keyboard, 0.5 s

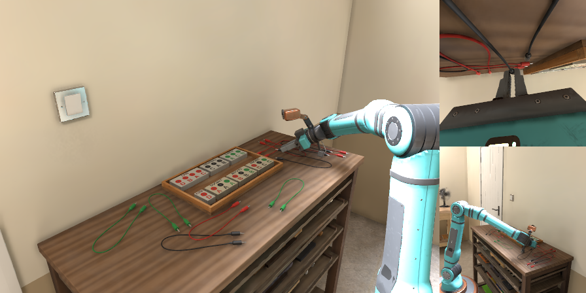R 272 591 1293, -76 56 33, -37 6 -93, 9. Base. Camera 632, -1 41 91, 100 1 0

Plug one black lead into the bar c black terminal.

> a72 r76 s27 i23 q20 l20 x9
